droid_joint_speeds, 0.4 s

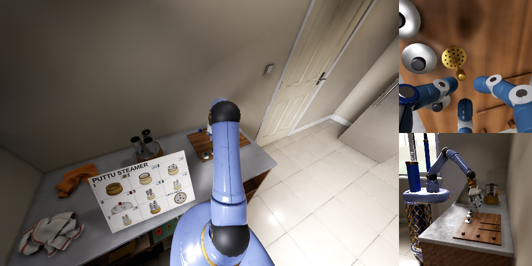R joints 23 42 -3 87 4 36 7, 595 -253 121, 23 -10 -97, 78 -58 25, 22, tips 0 -19 146, 16 10 147, -17 9 147. Torso joints 595. Base. Camera 15 116 785, 66 -31 -68, -42 -91 0

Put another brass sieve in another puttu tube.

[0.00, 0.23, 0.00, -0.22, 0.00, 0.15, 0.01, 0.87, 0.000, 0.005, 0.003, -0.008, -0.005, 0.000, 0.006, -0.001, 0.000, 0.000, 0.000, 0.000, 0.000]
